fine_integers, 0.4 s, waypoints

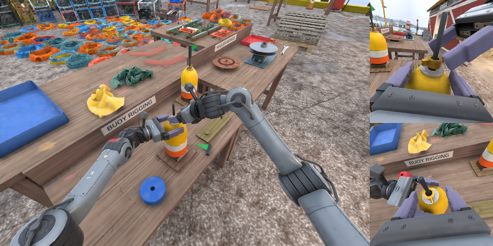R 723 -130 981, 63 43 -64, 56 -83 -1, 70. L 732 -121 928, 26 -96 -8, -97 -26 0, 92. Base. Head -16 46. Camera 237 -22 1447, 67 -19 -72, -28 -96 0
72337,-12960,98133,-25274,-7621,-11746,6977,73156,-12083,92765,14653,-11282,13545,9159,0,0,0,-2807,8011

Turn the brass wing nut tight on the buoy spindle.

74224,-17582,98910,-26001,-7780,-10816,6977,73232,-12109,92687,14853,-11221,13598,7900,34,11,-1,-2808,8027
